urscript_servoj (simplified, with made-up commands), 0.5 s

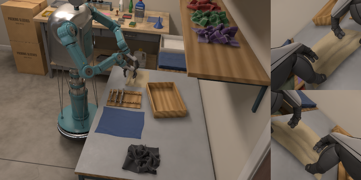R joints 32 19 -52 99 10 -72 50, 479 -55 851, -1 10 -99, 99 12 0, 50, tips 15 13 124, 21 78 125, 4 79 125. L joints 55 32 -83 102 21 -64 75, 480 79 852, -1 -11 -99, -99 11 0, 52, tips 15 -14 124, 21 -80 126, 4 -81 125. Torso joints 365. Base. Camera 683 -1730 1960, -7 80 -59, 99 13 6
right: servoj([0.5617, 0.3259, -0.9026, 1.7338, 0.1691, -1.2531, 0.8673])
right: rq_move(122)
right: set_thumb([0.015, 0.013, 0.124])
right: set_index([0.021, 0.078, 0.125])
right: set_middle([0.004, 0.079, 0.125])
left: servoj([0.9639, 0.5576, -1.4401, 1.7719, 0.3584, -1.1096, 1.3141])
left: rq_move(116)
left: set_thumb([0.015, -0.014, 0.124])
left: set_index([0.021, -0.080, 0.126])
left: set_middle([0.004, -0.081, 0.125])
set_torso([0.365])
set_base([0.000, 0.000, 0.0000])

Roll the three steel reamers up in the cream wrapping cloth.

right: servoj([0.7229, 0.2455, -0.8976, 1.4380, 0.2171, -1.1621, 0.7991])
right: set_thumb([0.015, 0.014, 0.124])
right: set_index([0.021, 0.079, 0.126])
left: servoj([1.0571, 0.4465, -1.4316, 1.4753, 0.4561, -1.0260, 1.1925])
left: rq_move(122)
left: set_index([0.021, -0.079, 0.126])
left: set_middle([0.004, -0.080, 0.125])
